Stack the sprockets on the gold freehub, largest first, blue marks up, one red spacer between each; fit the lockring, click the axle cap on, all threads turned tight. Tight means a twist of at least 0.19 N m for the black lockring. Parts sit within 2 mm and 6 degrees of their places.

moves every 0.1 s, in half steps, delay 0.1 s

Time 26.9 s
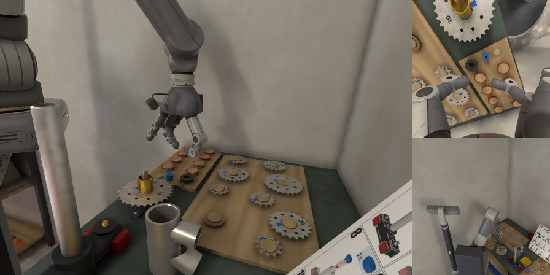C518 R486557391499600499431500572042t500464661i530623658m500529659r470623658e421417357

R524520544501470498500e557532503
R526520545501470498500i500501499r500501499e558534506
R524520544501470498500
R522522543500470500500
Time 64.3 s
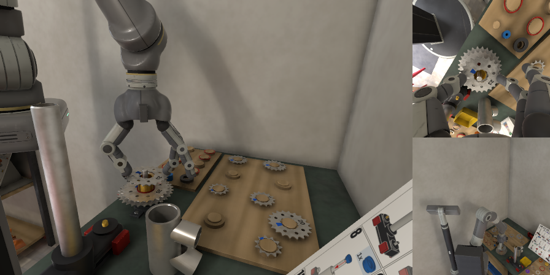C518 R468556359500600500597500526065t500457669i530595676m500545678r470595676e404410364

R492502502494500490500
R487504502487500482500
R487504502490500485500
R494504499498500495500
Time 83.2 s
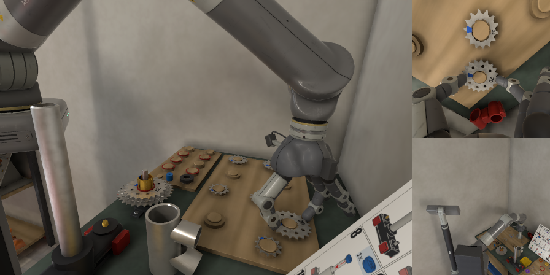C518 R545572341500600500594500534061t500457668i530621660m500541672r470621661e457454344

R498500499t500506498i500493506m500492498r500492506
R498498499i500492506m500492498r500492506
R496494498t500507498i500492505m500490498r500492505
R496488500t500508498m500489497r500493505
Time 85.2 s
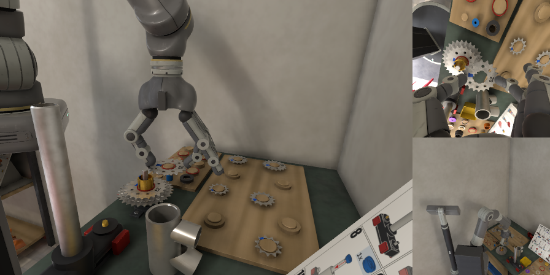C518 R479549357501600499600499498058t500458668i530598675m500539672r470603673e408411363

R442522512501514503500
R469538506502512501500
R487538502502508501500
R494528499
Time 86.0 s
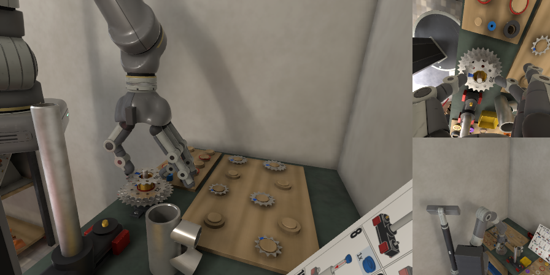C518 R468557359500600500599500487058t500458668i530598675m500539672r470603673e405410365

R497500501491500500500
R498502504484502501500
R499504506487502500500
R497506501
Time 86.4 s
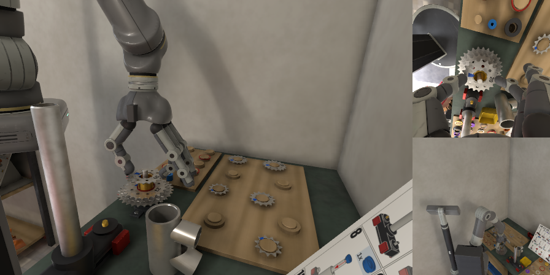C518 R468557360500600493599499486058t500458668i530598675m500539672r470603673e406410367

R498504495501498498500
R497502494505498498500
R496502495509500500500
R497502496512500499500
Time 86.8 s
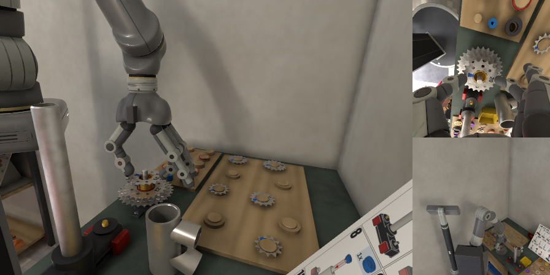C518 R468558359501600494599499486058t500458668i530598675m500539671r470603673e406410367

R499502497510500498500
R498502499505500498500
R498502499503500499500
hold
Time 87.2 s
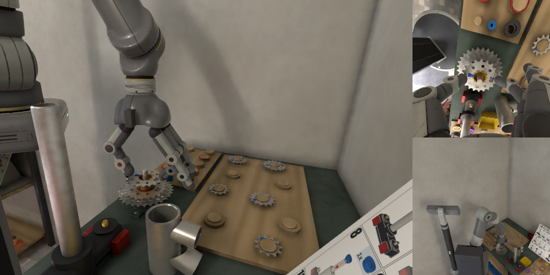C518 R468558359501600500599499486058t500458668i530598675m500539671r470603673e406410365

hold
R498510499
R498518499
R498522499
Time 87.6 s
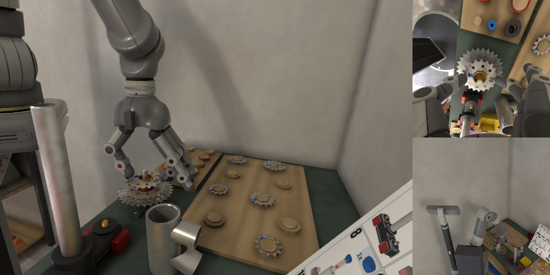C518 R468560359501600500599499486058t500458668i530598675m500539671r470603673e407410364

R498522499
R496516498
Ri500499500r500501499
Rt500505500i500506496m500493499r500506496
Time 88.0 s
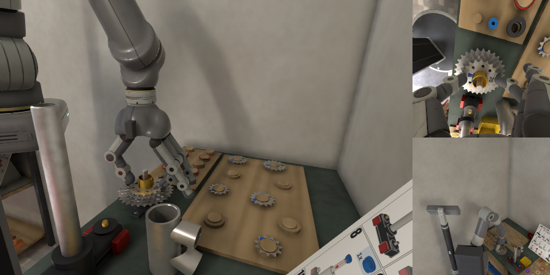C518 R468563359501600500599499486058t500458668i530598675m500539671r470603673e410412362

R498498499t500499504i500516490m500500503r500511492
R498496499t500496505i500521487m500505504r500513491
R496494500t500496505i500520486m500507504r500513490
R494494499t500495503i500513490m500507503r500512491
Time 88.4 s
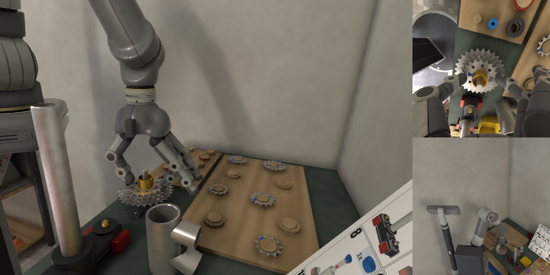C518 R468562359501600500599499486062t500456672i530615665m500542675r470615665e410412363

R495492497t500500499m500498494
R496480498t500507489m500488484
R499466502t500511484
R500448513500502500500t500509492m500500501
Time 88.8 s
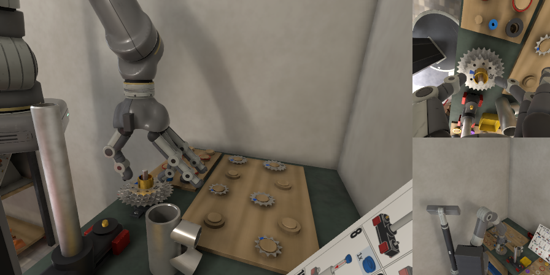C518 R467559359501600500599499486054t500458668i530624657m500536665r470623658e407410364

R501440528500504500500t500503499i500496504m500498502r500498501
R508466558502506501500t500497501i500500499m500498497r500501499
R511502585502506501500t500497498i500501499m500498494
R515528596501506503500t500500497m500502498
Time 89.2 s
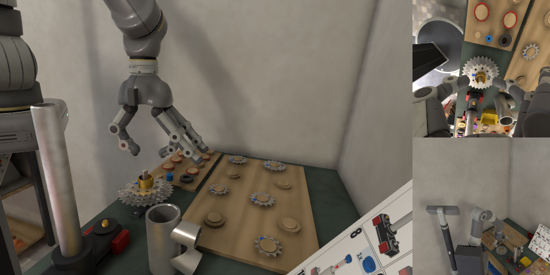C518 R469550369501600500598499483046t500463661i530622659m500533663r470620661e399408371

R510540596500506500500t500502499i500500501m500499500r500503497e567518488
R509546593500506500500t500502498i500501500m500499499r500503497e576522493
R510548587502508501500t500500501i500499501m500498499r500502498
R511546578503506499500t500502499i500496503m500495497r500499500
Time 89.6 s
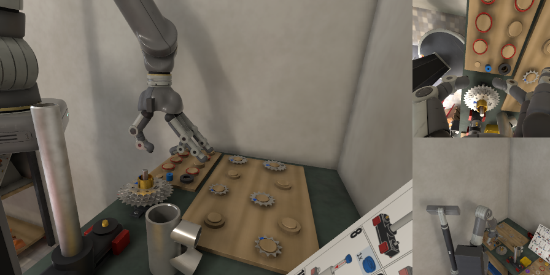C518 R472558390500600499597500478045t500465659i530624658m500533661r470621660e410410371

R507542563501506498500t500500499i500501499m500501499r500505496
R502540539501506498500r500503497
R501538519501504498500r500503497
R500522504i500501499r500505496
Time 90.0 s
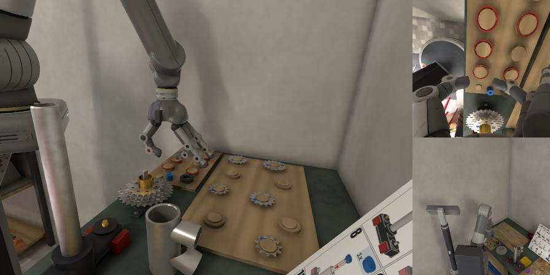C518 R473568402500600499596500473044t500465658i530624657m500532660r470620661e423415375

R498506499r500505496
Rr500508493
Rr500504496
R498504499
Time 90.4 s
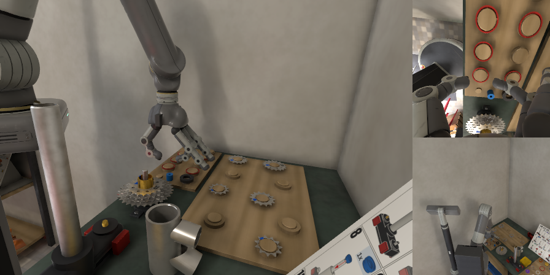C518 R474570402500600500596500473045t500465658i530625657m500533660r470624657e425417375

R498514499
R498524499
R498524499
R498518499
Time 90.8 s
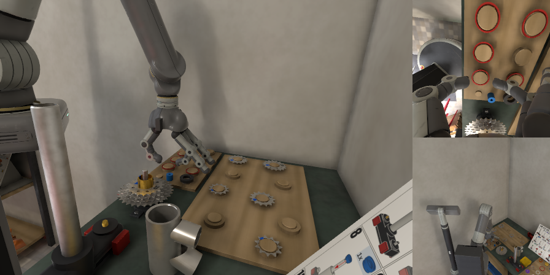C518 R474573402500600500596500473045t500465658i530625657m500533660r470625657e428418376

R496510498
hold
R498502499
Rt500502500m500496500
Rt500510500m500489500
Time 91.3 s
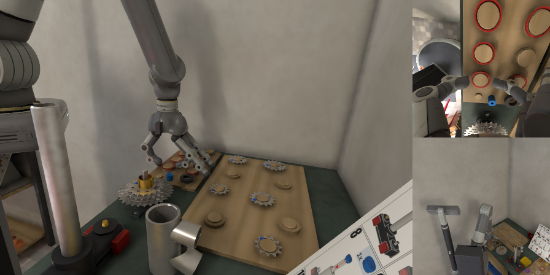C518 R473575402500600500596500473045t500465658i530625657m500533660r470625657e430419376

Rt500507500
Rt500505500m500495500
Rt500499500m500499500
Rt500500499i500495504m500498499r500495504
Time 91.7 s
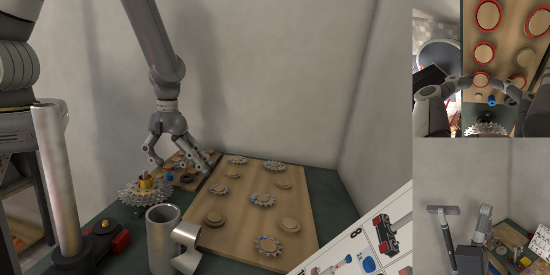C518 R473575402500600500596500473032t500470658i530625657m500526660r470625657e430419376

Ri500493506r500493506
R498500499t500502499i500493506m500497499r500493506
R498498499i500493505r500494505
R498492499i500493505r500493505
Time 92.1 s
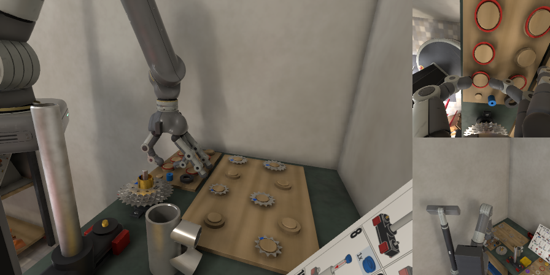C518 R473575402500600500596500473032t500470658i530618663m500525660r470618662e430419376

R498486499i500494504r500494504
R498474492500502500500
R496462482500504500500r500498502
R493454458502508501500
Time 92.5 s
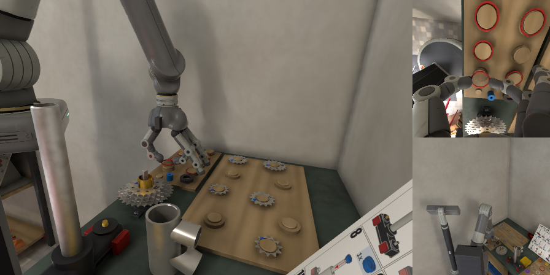C518 R474570401501600500596499472032t500470658i530611667m500525660r470612667e426417376

R487450434502512501500
R485450417500512500500
R487454409499512502500
R486458407499512502500
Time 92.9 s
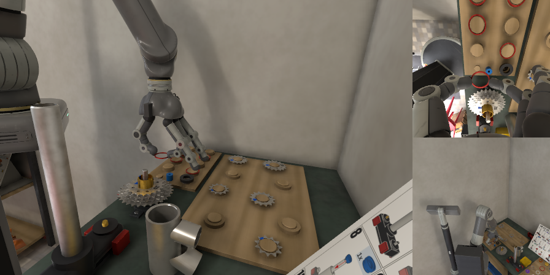C518 R471559386501600500593499464032t500470658i530611667m500525660r470611668e412411372

R485462404500512500500i500499501r500501499
R484474406500512500500
R487492414499512502500
R492518439499512502500r500499500
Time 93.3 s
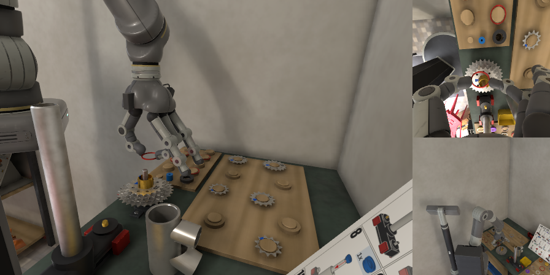C518 R468552366501600501590500456032t500470658i530611668m500525660r470612667e401408371

R493538467499512502500
R496540486e541514470
R497530496e533512477
Re522506489
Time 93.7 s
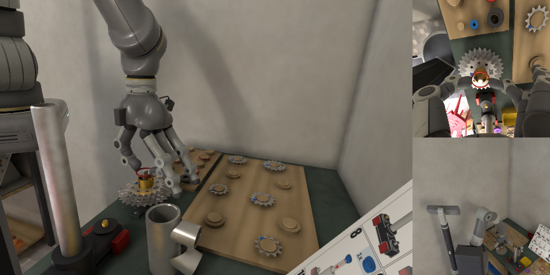C518 R468559359499600500586501450032t500470658i530610668m500525660r470610668e406410365

R497504501
hold
hold
hold
hold
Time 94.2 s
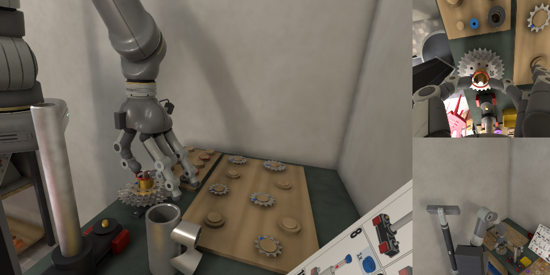C518 R467560359499600500587500450032t500470658i530610668m500525660r470610668e408411364

R498502499499500497500
R499504497
R499506497499500497500
R498506499
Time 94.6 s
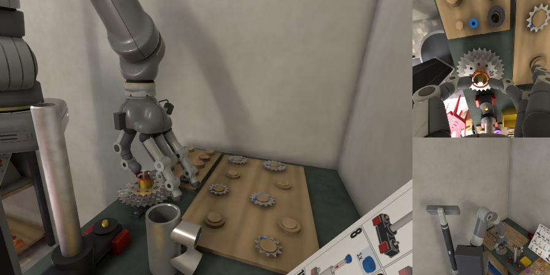C518 R468560359501600500587499450032t500470658i530610668m500525660r470610668e408411364

R496506498
R496506498
R498506499
hold
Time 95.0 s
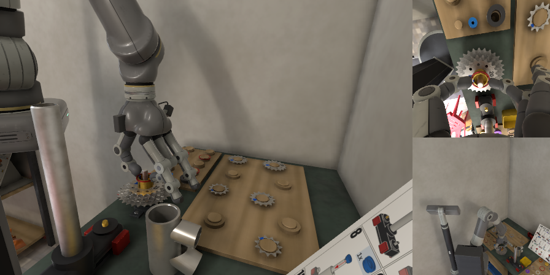C518 R468561359501600499587499450032t500470658i530610668m500525660r470610667e408411364

hold
hold
R498508499
R496516498503500499500
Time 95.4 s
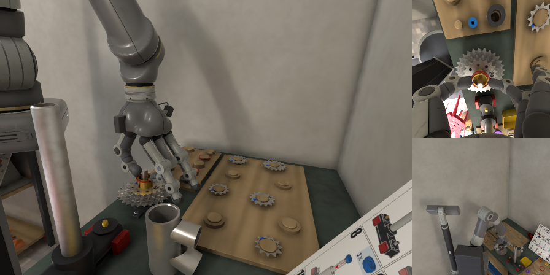C518 R468562359501600499587498450032t500470658i530610668m500525660r470610667e409411364

R496520498
R498516499501500498500
R498512499
R498508499
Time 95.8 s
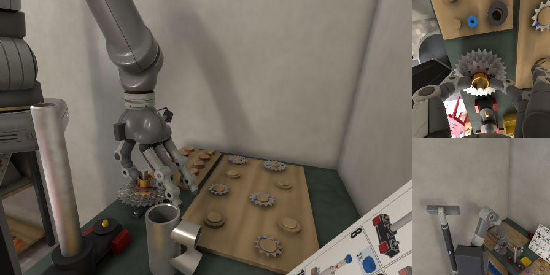C518 R468565359502600500587499450032t500470658i530610668m500525660r470610667e411412362

Rt500501500m500499500
Rt500499500m500501500
Rt500497500m500502500
Rt500496500m500504500
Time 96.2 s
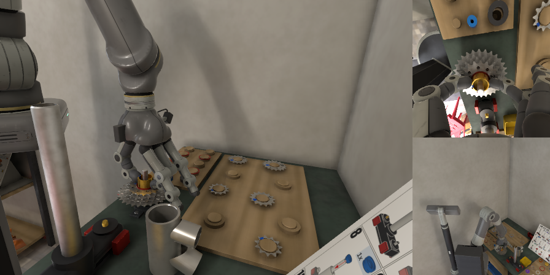C518 R468566359502600500587498450033t500469658i530610668m500526660r470610667e412412361

Rt500495500m500504500
hold
Rt500497500m500502500
R498498499t500494503i500504497m500507503r500504497
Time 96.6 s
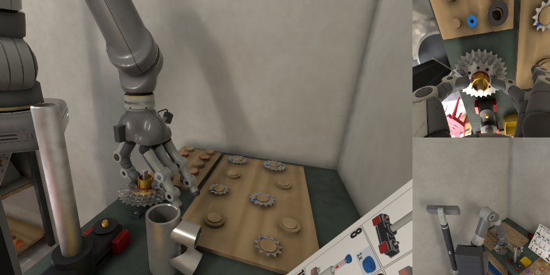C518 R468566359502600500587499450041t500465658i530610668m500530660r470610667e412413361

R498484499t500492509i500509494m500511510r500509494
R498466499500502500500t500493510i500511492r500510493
R498448499500514500500t500497506i500509493r500509494
R502438501500528500500i500505496r500506495
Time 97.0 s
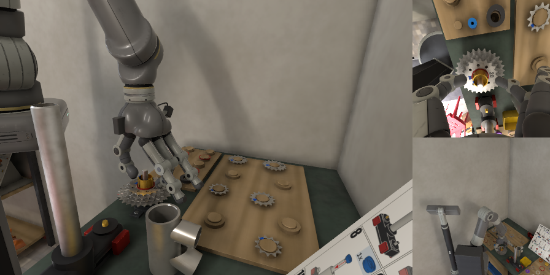C518 R468560359502600500586498448060t500457666i530621661m500541669r470620661e409411363

R520448513502534501500t500500501i500503497
R540466523502534501500t500501499r500502498
R555486529502534501500i500503497r500504496
R559502534502534501500t500500499r500504496
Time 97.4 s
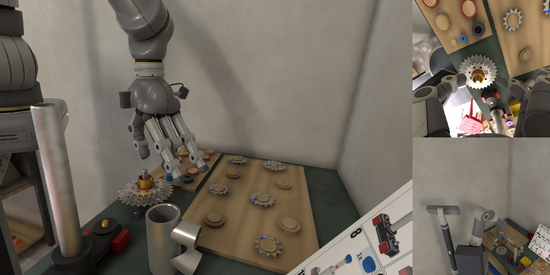C518 R474550363502600500569499428061t500457668i530621660m500541670r470622660e403409369

R561508535500536500500i500505496
R561510535500536500500r500504496
R561510535500534500500i500502498r500503497
R561510535500534500500e565528496
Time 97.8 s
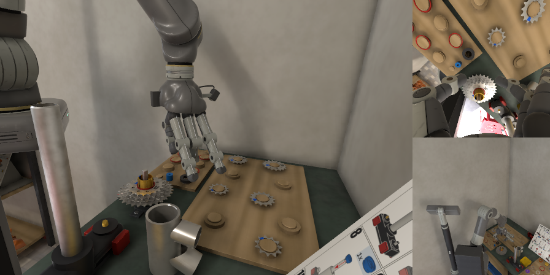C518 R488552371501600500547500412061t500457668i530625657m500541670r470622660e414412368

R561512535501534498500
R559512534501534498500
R559510534501534498500r500503497
R560510536501536498500
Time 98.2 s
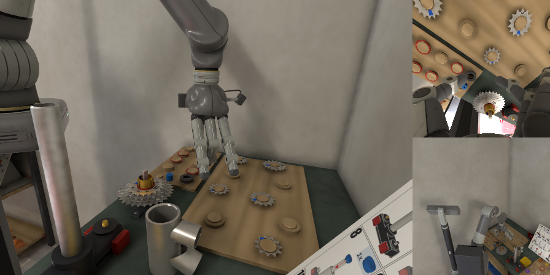C518 R502554378500600500522500402061t500457668i530624657m500541670r470621660e425417368

R559512534501534498500
R559512534500534500500r500503497
R560512536500534500500
R561510535499534497500r500503497
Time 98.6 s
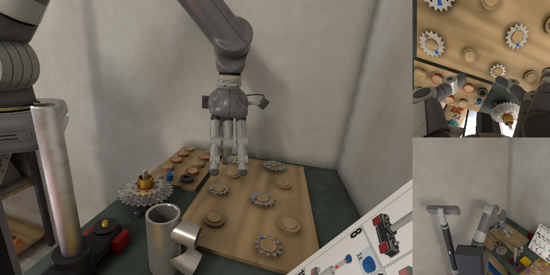C518 R516556386500600500495500400061t500457668i530624657m500541670r470619662e436424373

R559510534499534497500r500503497
R558510535501534498500r500503497e553546524
R561512535501534498500r500503497e553550524
R561512535501534498500e552554530
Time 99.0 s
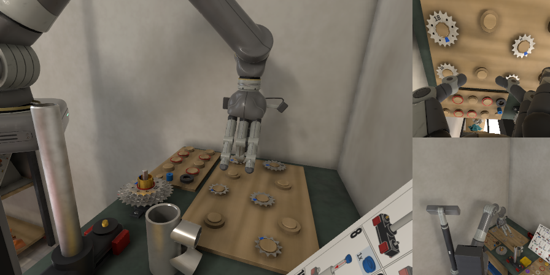C518 R530558394500600500468500405061t500457668i530624657m500541670r470617664e446431378

R558512535500536500500e550556533
R559512534500536500500r500506495
R561512535501534498500r500506495
R559512534501534498500
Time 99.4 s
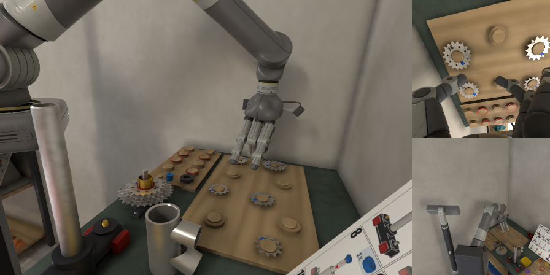C518 R543561402499600500443499418061t500457668i530624657m500541670r470617664e456442385

R557514533499534497500r500505496
R553518533499532497500r500505496
R536526521501528498500r500505496
R518530509501522498500r500504496
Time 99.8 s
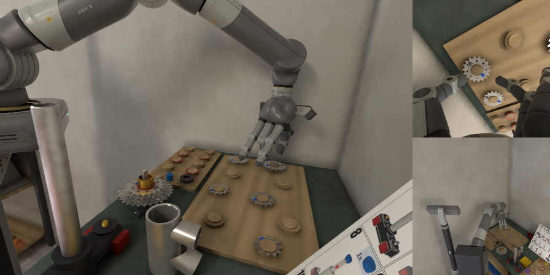C518 R556564409499600500424499435061t500457668i530624657m500541670r470622660e464455392

R505520503
R500506500501502498500r500503497
Rr500505496
Rr500503497
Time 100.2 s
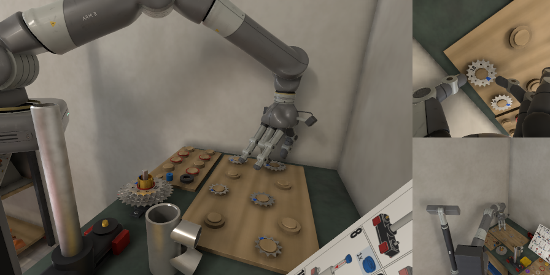C518 R558568410500600500420500440061t500457668i530624657m500541670r470622660e466460393

Rr500502498
hold
R496508498
R494520499
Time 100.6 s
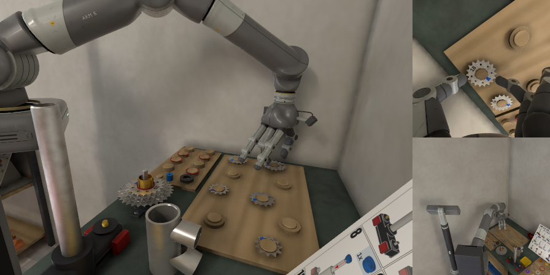C518 R558568410500600500420500440061t500457668i530624657m500541670r470624657e466459393

R494526499
R496522498
R496516498
R495508497
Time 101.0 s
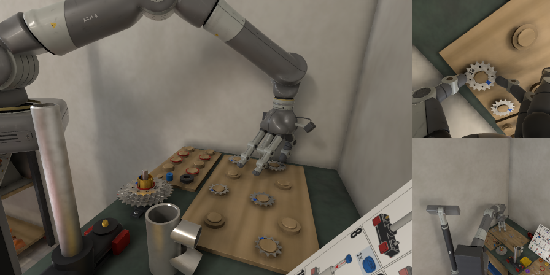C518 R558572410500600500420500440061t500457668i530624657m500541670r470625657e467461393

hold
R496506498t500500501m500501501
hold
Rt500504495m500501500
Rt500505492
Rm500499500
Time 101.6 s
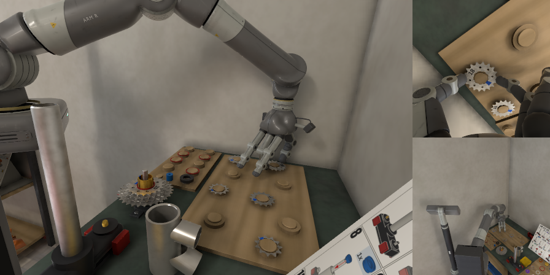C518 R557573410500600500420500440060t500458666i530624657m500542670r470625657e467461393

hold
Rt500501499m500499500
Rt500500505i500499501m500494499r500498501
Ri500494505m500492499r500494505
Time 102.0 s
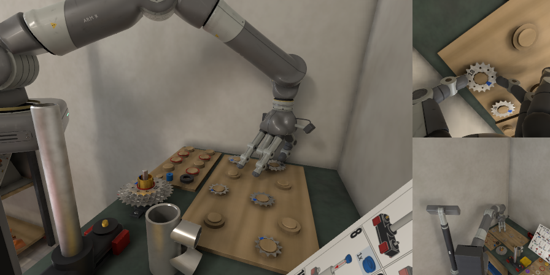C518 R557573410500600500420500440058t500460661i530624657m500542670r470624657e467461393

Ri500493506m500492499r500493506
Rt500503501i500493506m500493498r500494505
R498502499i500494505r500493506
R498502499t500504499m500494498r500493505
